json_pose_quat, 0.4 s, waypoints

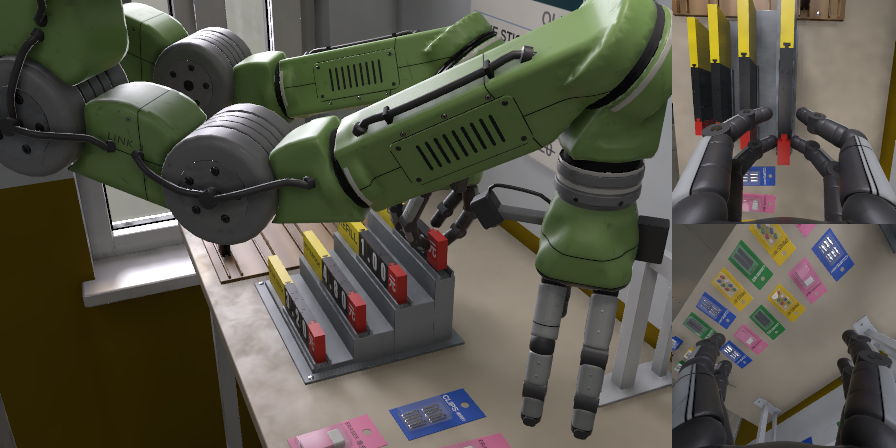R 337 -491 1051, 0 0 -100, 83 56 0, 126, tips 18 -74 147, 18 74 147, -18 74 147, -18 -74 147. L 463 -162 987, 6 26 -96, 97 -22 0, 25, tips 19 21 147, 18 -21 147, -18 -14 145, -18 15 145. Base. Camera -81 -791 1429, 48 75 -46, 84 -55 -2
{"right": {"position": [0.337, -0.491, 1.051], "rotation": [0.001, -0.470, -0.883, 0.000], "gripper": 0.126, "thumb": [0.018, -0.074, 0.147], "index": [0.018, 0.074, 0.147], "middle": [-0.018, 0.074, 0.147], "ring": [-0.018, -0.074, 0.147]}, "left": {"position": [0.463, -0.162, 0.987], "rotation": [0.084, -0.775, -0.618, -0.106], "gripper": 0.025, "thumb": [0.019, 0.021, 0.147], "index": [0.018, -0.021, 0.147], "middle": [-0.018, -0.014, 0.145], "ring": [-0.018, 0.015, 0.145]}, "base": [0.000, 0.000, 0.000]}

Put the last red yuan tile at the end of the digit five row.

{"left": {"position": [0.473, -0.123, 1.052], "gripper": 0.029, "thumb": [0.019, 0.022, 0.147], "index": [0.018, -0.022, 0.147], "middle": [-0.018, -0.021, 0.146], "ring": [-0.018, 0.020, 0.146]}}
